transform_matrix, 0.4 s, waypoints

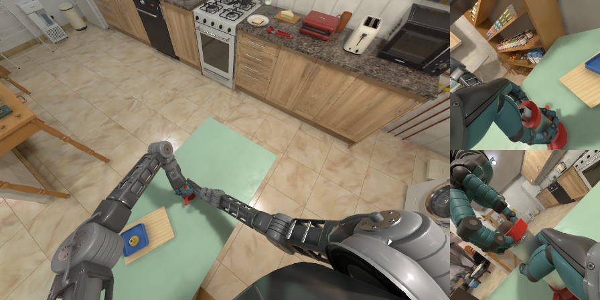R 479 111 920, 18 96 -20, 98 -19 0, 0, tips 16 41 121, 21 60 122, 4 49 122, -12 56 118. L 475 71 997, 0 -2 -100, 100 -2 0, 54, tips 13 -12 124, 26 -81 126, 6 -81 126, -10 -43 56. Base. Camera 214 -32 1740, 38 -23 -90, -51 -86 0
right matrix: 0.040 0.982 0.184 0.479 0.193 -0.189 0.963 0.111 0.980 -0.002 -0.197 0.920; gripper: 0.000; thumb: 0.016 0.041 0.121; index: 0.021 0.060 0.122; middle: 0.004 0.049 0.122; ring: -0.012 0.056 0.118
left matrix: 0.021 1.000 -0.001 0.475 1.000 -0.021 -0.016 0.071 -0.016 -0.001 -1.000 0.997; gripper: 0.054; thumb: 0.013 -0.012 0.124; index: 0.026 -0.081 0.126; middle: 0.006 -0.081 0.126; ring: -0.010 -0.043 0.056
base: 0.000 0.000 0.000

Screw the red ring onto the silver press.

right matrix: 0.038 0.982 0.186 0.478 0.195 -0.190 0.962 0.113 0.980 -0.001 -0.199 0.919; thumb: 0.016 0.064 0.111; index: 0.020 0.051 0.120; middle: 0.005 0.043 0.120; ring: -0.012 0.055 0.118
left matrix: -0.486 0.874 0.008 0.476 0.874 0.486 -0.010 0.072 -0.013 0.002 -1.000 1.000; gripper: 0.076; thumb: 0.014 -0.003 0.124; index: 0.024 -0.092 0.125; middle: 0.006 -0.092 0.125; ring: -0.010 -0.041 0.062
